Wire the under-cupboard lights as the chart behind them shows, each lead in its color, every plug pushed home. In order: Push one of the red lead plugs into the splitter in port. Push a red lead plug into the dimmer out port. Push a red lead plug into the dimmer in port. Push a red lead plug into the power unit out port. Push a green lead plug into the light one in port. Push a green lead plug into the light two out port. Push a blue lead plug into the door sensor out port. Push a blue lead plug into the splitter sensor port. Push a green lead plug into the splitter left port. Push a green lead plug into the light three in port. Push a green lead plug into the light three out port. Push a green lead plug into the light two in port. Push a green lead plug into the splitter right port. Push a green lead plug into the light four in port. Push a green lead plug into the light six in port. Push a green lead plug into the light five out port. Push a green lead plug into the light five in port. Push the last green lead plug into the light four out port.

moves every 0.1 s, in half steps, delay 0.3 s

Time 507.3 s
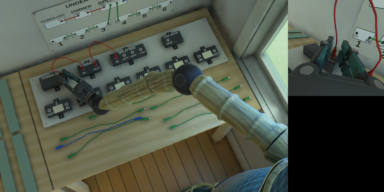C569 R412868413421498561561500579024e546790377

R533484412453528465500e532486530
R525492413450536460500e524524513
R519496416449540458500e494524490
R515500416453544461500
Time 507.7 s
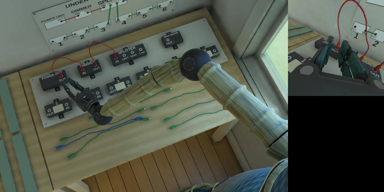C569 R421862397430524568571506571024e552777385

R512502416457550463503
R512506411460556468500
R510506412463562473506
R509508415467568480500
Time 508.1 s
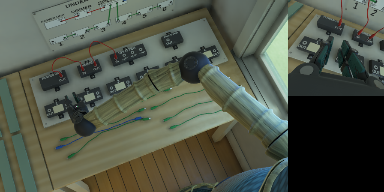C569 R426861380465565568590503543024e551780384

R508510416470570490505
R504512418473572502500
R504514421476572510505
R502518426475570517500
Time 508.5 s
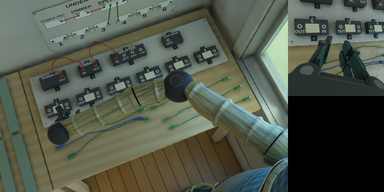C569 R428863361507584553600493498034e537786368

R500522430475566524500
R499524436474562530500
R499528440473556533500
R498534450476544531500
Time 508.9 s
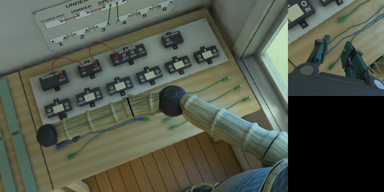C569 R429866344520594527585497448041e533796358

R499538459482532525500
R500538472490518515500
R498534485
R499520494498500501500
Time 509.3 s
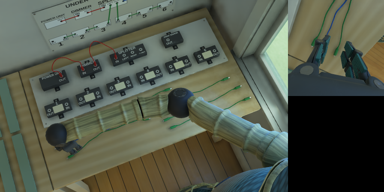C569 R428873332504600504560501420041e541810361

R501508497
hold
hold
R501514497499498503479
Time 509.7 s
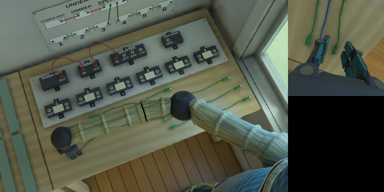C569 R428878329500600501556501417041e544816360

R500530496
R501528497
R501516497
R501512497
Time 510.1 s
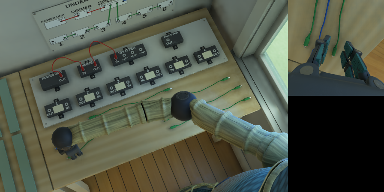C569 R428881329499600501557501418031e545816360

R500512500
R500510500
R500508500500500500480
hold
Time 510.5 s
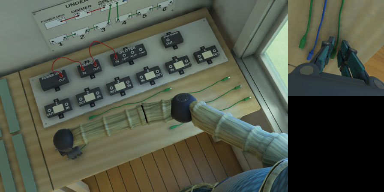C569 R428884328499600500557501418020e545818359

hold
hold
R500500500
hold
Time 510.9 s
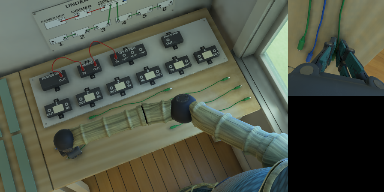C569 R428886329499600500557501418011e545819358

hold
R490480492501496502500
R478458483504492502500e480484491
R457452472512474509500
R441460463522452517500
R435468466529442525500
